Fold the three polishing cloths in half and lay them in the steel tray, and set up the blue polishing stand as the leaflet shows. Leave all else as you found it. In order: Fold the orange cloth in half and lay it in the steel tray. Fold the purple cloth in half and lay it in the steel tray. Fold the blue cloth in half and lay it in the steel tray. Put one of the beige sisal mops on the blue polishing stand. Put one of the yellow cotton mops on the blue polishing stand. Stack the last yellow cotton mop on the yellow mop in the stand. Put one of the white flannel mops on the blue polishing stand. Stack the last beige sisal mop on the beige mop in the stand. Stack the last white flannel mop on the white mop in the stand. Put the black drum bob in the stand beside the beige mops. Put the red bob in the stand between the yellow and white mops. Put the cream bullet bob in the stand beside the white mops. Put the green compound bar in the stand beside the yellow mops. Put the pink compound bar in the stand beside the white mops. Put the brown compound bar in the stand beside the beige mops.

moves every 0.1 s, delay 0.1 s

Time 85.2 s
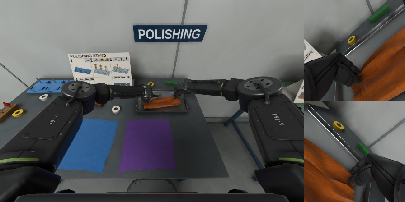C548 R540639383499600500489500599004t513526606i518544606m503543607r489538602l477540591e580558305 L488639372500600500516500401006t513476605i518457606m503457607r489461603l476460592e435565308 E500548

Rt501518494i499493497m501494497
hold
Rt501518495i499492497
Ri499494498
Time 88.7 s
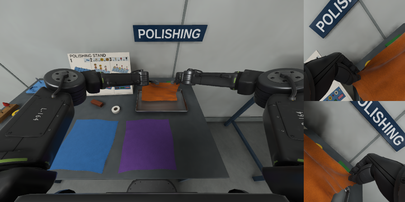C548 R540612392499595531498469595000t512531605i518543606m503541606r489538602l477540591e586549301 L487612390499595531502531405001t513471605i518457606m503458606r489461603l476460592e431554308 E500548

hold
hold
hold
hold
hold
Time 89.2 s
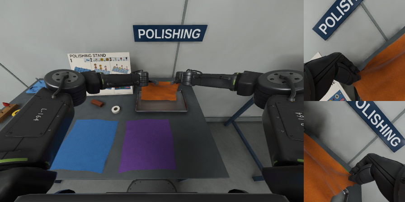C548 R540612392499594534498466594000t512531605i518543606m503541606r489538602l477540591e586550301 L486611391499594535502535406001t513471605i518457606m503458606r489461603l476460592e431555307 E500548

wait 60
R499493497 L499493497499500500500
R499486496499500500500 L498486496498500500500
R499476494497500500500e500481498 L498477494497500500500e497483499
R499470493496500500500e499477498 L498471492496500500500
R498466492496500500500e499475497 L498466491496500500500
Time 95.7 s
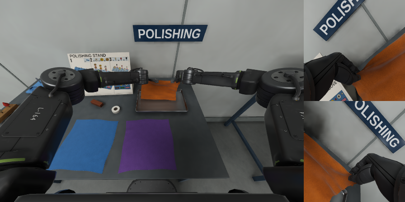C548 R539608391499595533498467594000t512531605i518543606m503541606r489538602l477540591e587548300 L486608390499595533502533406001t513471605i518457606m503458606r489461603l476460592e430552307 E500548

R498466491495500500500 L497465491495500500500
R498465490495500500500 L498465490495500500500
R498466488495500500500 L498466489495500500500
R499466486496500499500 L499467487496500500500
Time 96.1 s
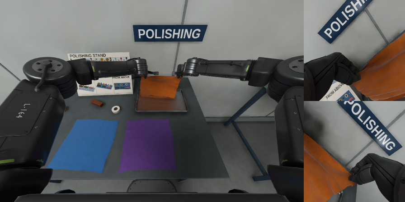C548 R539596389499596528499472596000t512531605i518543606m503541606r489538602l477540591e588539299 L485596388499596528502528404001t513471605i518457606m503458606r489461603l476460592e428544306 E500548

R499467485496500499500 L499467485496500500500e496479495
R499468484496500500500 L499468484496500500500
R499469484495500500500e502481492 L499469484496500500500
R500471485496500500500e502482492 L500471484496500500500
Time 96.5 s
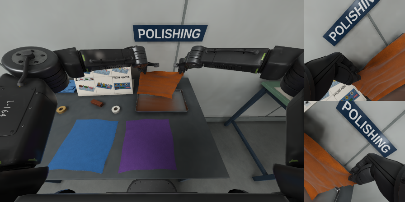C548 R539585384500597523499477597000t512531605i518543606m503541606r489538602l477540591e590532295 L485585383500597523502523403001t513471605i518457606m503458606r489461603l476460592e425537304 E500548

R500474486496500500500 L500474486496500500500
R500479488497500500500 L500480488
R499484491 L499484491497500500500
R499490494 L499490494
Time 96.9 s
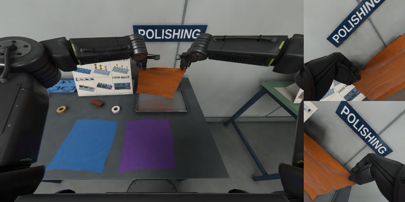C548 R539577379500598519499481598000t512531605i518543606m503541606r489538602l477540591e591527293 L486577378500598519502519402001t513471605i518457606m503458606r489461603l476460592e424532303 E500548

L499495497
R499498498499500500500
hold
hold
